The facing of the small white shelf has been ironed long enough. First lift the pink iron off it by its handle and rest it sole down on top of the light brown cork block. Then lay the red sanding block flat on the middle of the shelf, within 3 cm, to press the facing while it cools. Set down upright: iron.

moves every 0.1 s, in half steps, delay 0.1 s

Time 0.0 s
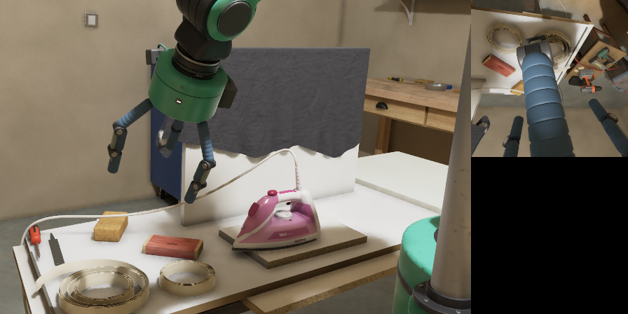C515 R473561455470589535485532407128e589410441

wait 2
R502500502498502500500
R503504506496506503500
R506506511494510503500
R509510515492514503500
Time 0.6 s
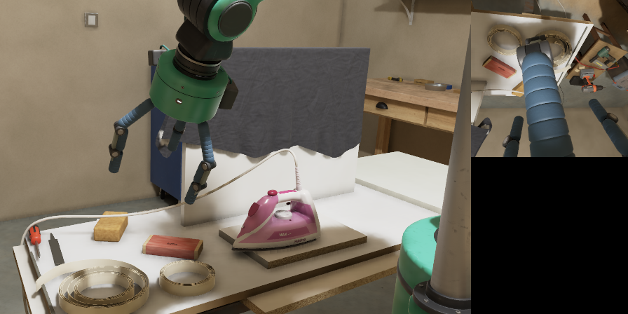C515 R474562456471589534481530406128e589410441

R512512518491520504500
R516516521487524506500
R517516523485528509500
R522518529483532509500
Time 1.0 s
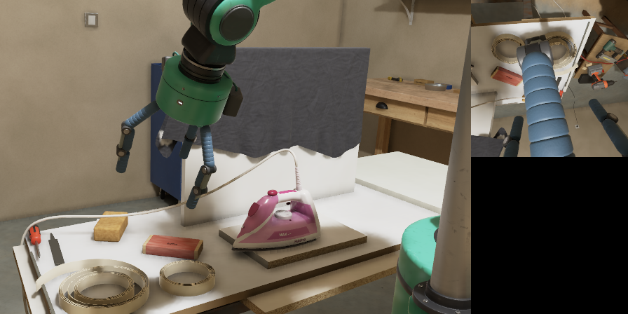C515 R477565461472591531465520409128e590410442

R522520531483534509500
R525522534481540510500e503498508
R525520536480544512500e503498508
R525522538478546514500e506498509
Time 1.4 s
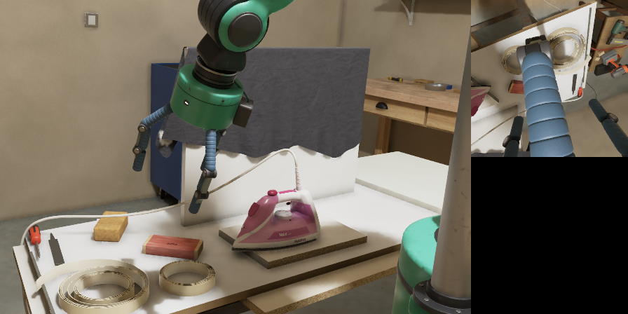C515 R481570467473593526439504421128e591410444

R530524539478550514500e508502509
R530520541478554514500e508502509
R529520546476556515500e508502509
R531520547477558517500e510502508
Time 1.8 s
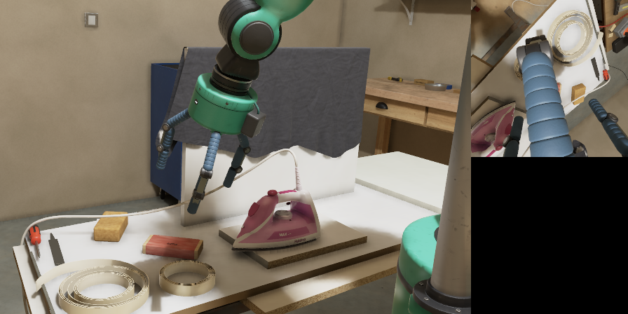C515 R487574476472594520414485450128e592410446

R533518549477560518500
R534516551479562518500e511500506
R536514554479564520500
R535514557479566520500
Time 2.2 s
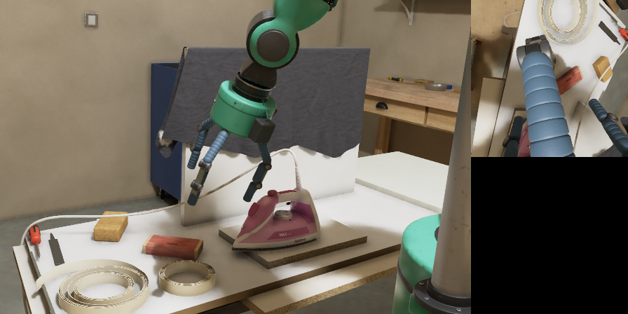C515 R494578487467593518406467496128e594410448

R539512556479566520500
R541510557479566520500
R543508559482566522500
R546506561484566521500
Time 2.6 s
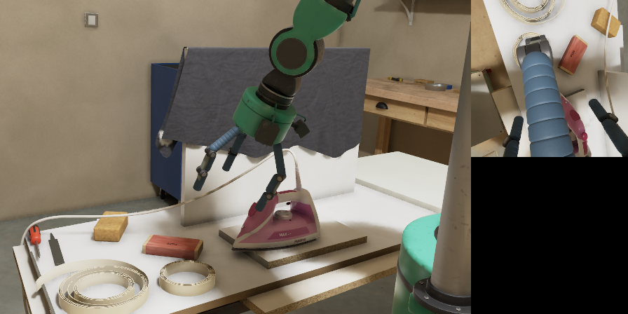C515 R503581499462590521422457546128e597411448

R548506560484566521500
R550506562484564521500
R554504561486560521500
R556502561488558521500
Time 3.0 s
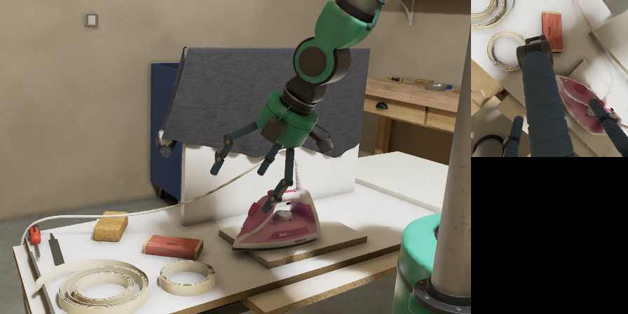C515 R512582510460587528459455580128e601412448

R558500558490556520500
R559502556490554520500
R558502552491550518500
R558502548493546518500
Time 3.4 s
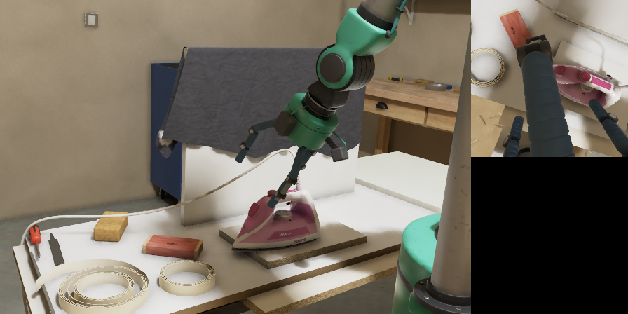C515 R523583520460584537500460592128e605415445

R555502543495544515500
R552500537496540513500
R547500532496536513500
R542502527498530511500
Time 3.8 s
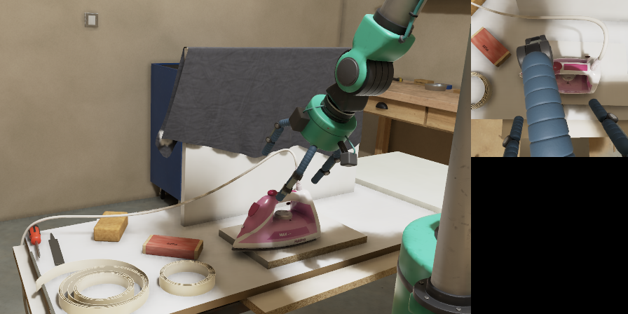C515 R533583528463581545531466589128e607415443

R536500520498526509500
R528502517499520506500
R523500512499516506500
R516500509501512504500
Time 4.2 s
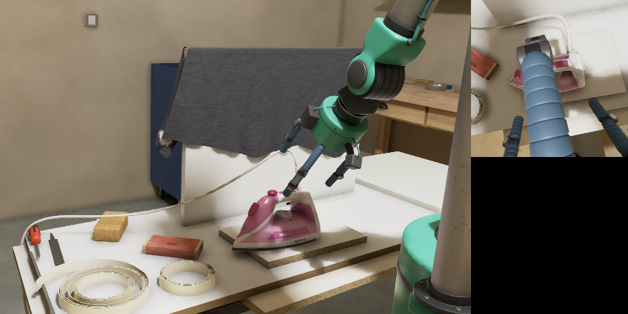C515 R540583531465580549547470583128e608416443

R509500506
R504500501500502500500
hold
hold
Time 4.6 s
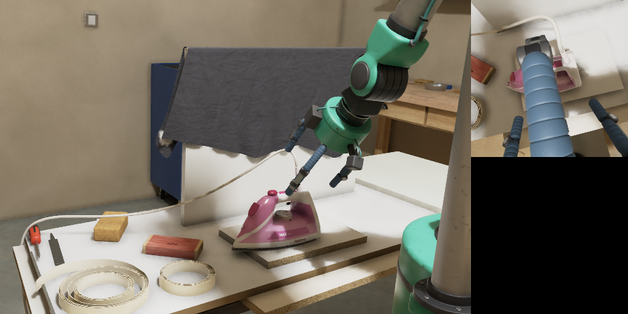C515 R541583532466579550550470581128e608415443

R500502502500500500460
R499504504500500500460
R497510507500500500460
R496514509
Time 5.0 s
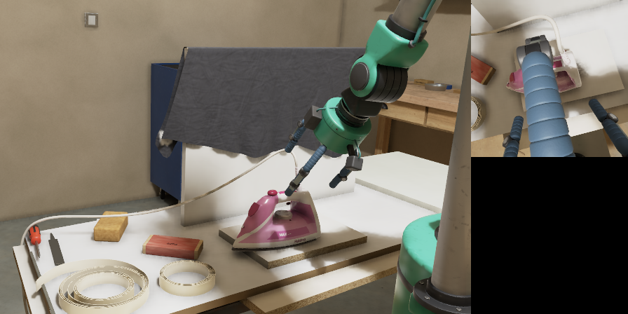C515 R540584533466580550550470582121e607416444

R494518513500500500460
R493524516500500500460
R491528518500500500464
R490530520
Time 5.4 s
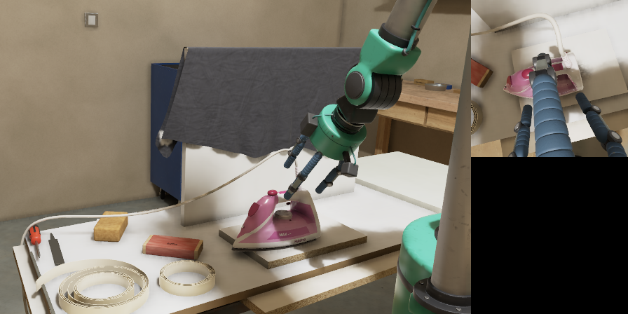C515 R539589536466580550549470582082e602419450

R488530521
R489528518
R489524516
R492522512
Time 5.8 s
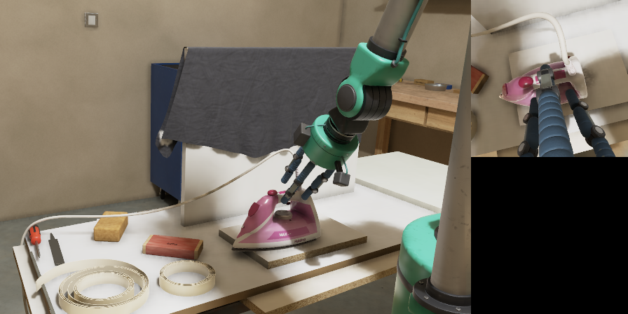C515 R537595540466580550550470582052e596422457

R490520514
R492518512
R492518512
hold
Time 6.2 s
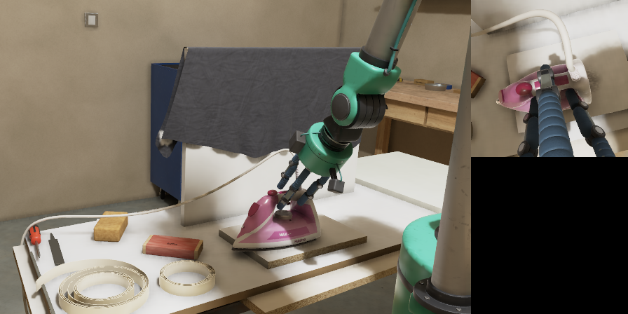C515 R535599543466580550549470582052e592425463

hold
R500498500
R500500500500500500460
R500500500500500500460
R500500500500500500460
hold
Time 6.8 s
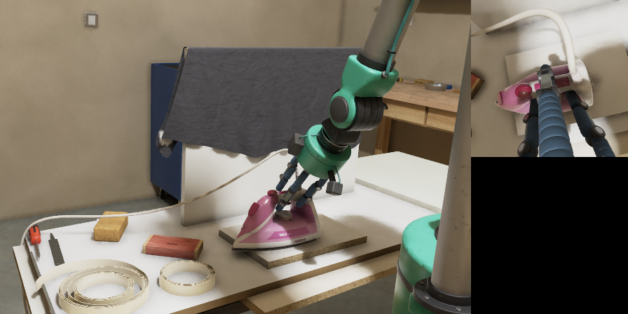C515 R535600543466580550550470582052e592425463

hold
R500500500500500500460
R500500500500500500490
R500500500500500500490
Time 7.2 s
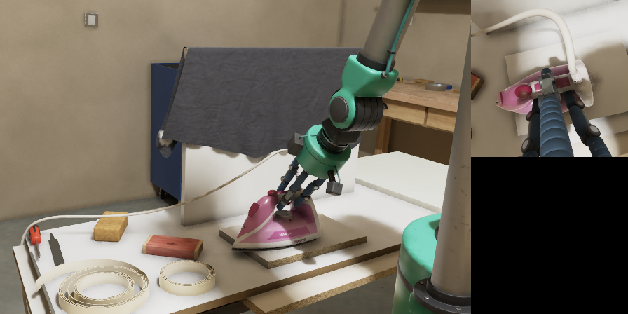C515 R534600543466580550550470581040e592425463

R500500500500500500490
hold
hold
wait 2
R500472500
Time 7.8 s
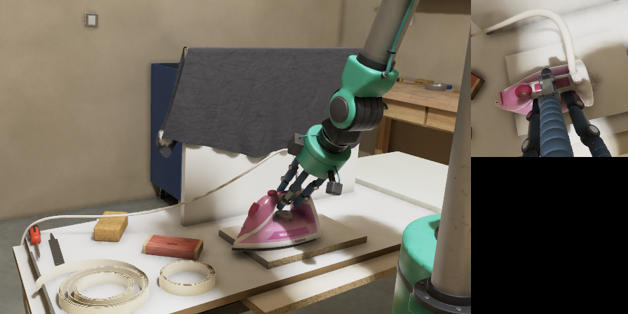C515 R534600543466580550550470581040e592425463

R496446499
R469426496502494500500
R440430485502488502500
R411450480502482502500
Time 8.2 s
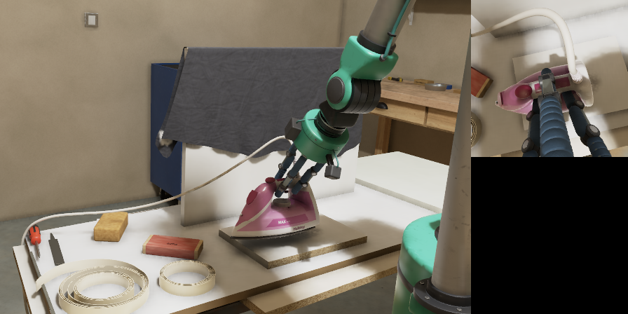C515 R529589541465581548546470584040e596419456

R398472474502478502500
R389488474500476502500
R389486474501474504500
R392486475500476502500
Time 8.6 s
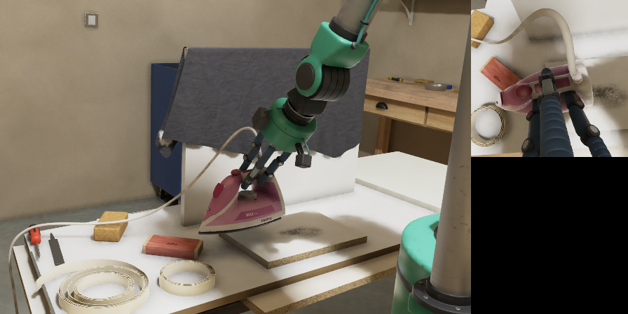C515 R507586536458581541532471590040e590419458

R389488482500478502500
R388492486500480502500
R388490490503480504500
R387492494503482504500
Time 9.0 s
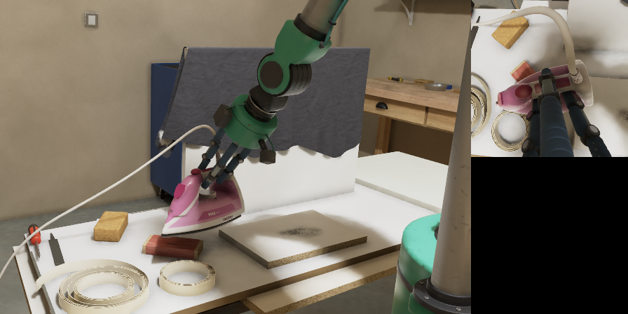C515 R485586533453581535519471594040e581423463

R386492501500484502500
R393492506500486502500
R396494509501486504500
R418494507503490504500
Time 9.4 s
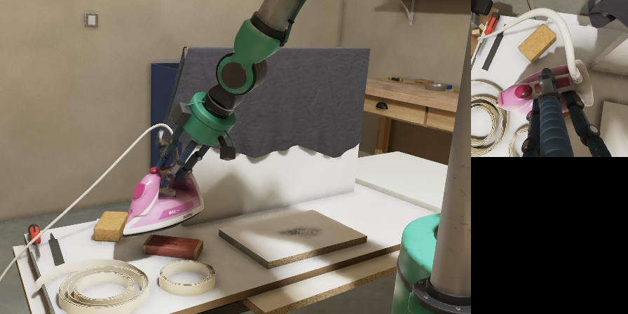C515 R463586534449581529509471595040e564423471

R442494505501492504500
R470490502
hold
hold
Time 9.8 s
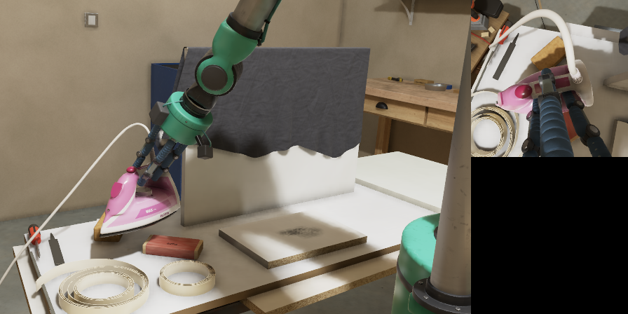C515 R455587534448581527505471596040e557423474

hold
hold
hold
hold
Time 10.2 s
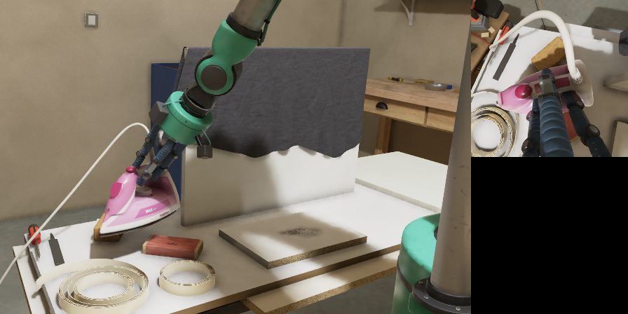C515 R455586534447580528506471596040e557423474

R500492502
R502492500
R502492500
hold
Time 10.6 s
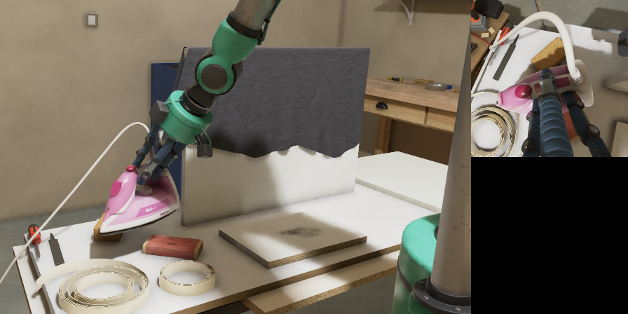C515 R455586534447581528505471596040e557423474

hold
R482496513502500502500
R463498529
R447498542
